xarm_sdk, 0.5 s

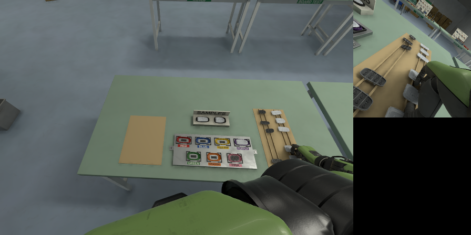R 173 -640 2, 0 -1 -100, 93 -36 0, 27, tips 16 18 106, 16 76 107, 7 44 74, -10 40 66. Base. Camera 117 -21 749, 52 -16 -84, -29 -96 0
arm.set_servo_cartesian([172.8, -640.0, 1.6, 179.9, 0.6, 68.9])
arm.set_gripper_position(239)
arm.move_thumb(16.2, 17.8, 106.4)
arm.move_index(16.2, 75.9, 107.2)
arm.move_middle(6.6, 43.5, 74.4)
arm.move_ring(-9.7, 40.1, 65.8)
base.move(0.0, 0.0, 0.0)

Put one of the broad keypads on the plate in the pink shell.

arm.set_servo_cartesian([172.9, -640.3, 1.3, 179.8, 0.5, 68.9])
arm.set_gripper_position(186)
arm.move_thumb(16.2, 22.2, 106.0)
arm.move_index(16.4, 71.7, 106.9)
arm.move_middle(6.6, 43.5, 72.4)
arm.move_ring(-9.7, 40.1, 64.3)
